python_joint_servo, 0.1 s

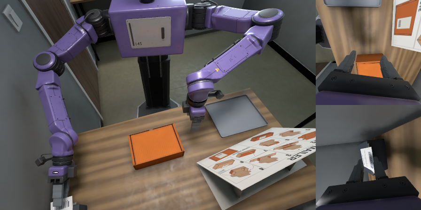R joints 78 45 83 68 -144 -32 -20, 775 -341 935, 87 -5 -48, -49 -12 -86, 30. L joints 109 42 69 103 -55 -91 -3, 514 160 987, 8 0 -100, 100 3 8, 70. Torso joints 772. Base. Camera 839 37 1579, -57 -2 -82, 3 100 -5
right.servo_j([1.362, 0.791, 1.452, 1.190, -2.515, -0.552, -0.347])
right.gripper.move(0.030)
left.servo_j([1.899, 0.742, 1.202, 1.805, -0.968, -1.590, -0.057])
left.gripper.move(0.070)
torso.move(0.772)
base.move(0.000, 0.000, 0.000)

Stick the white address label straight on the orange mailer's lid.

right.servo_j([1.362, 0.791, 1.453, 1.190, -2.514, -0.553, -0.349])
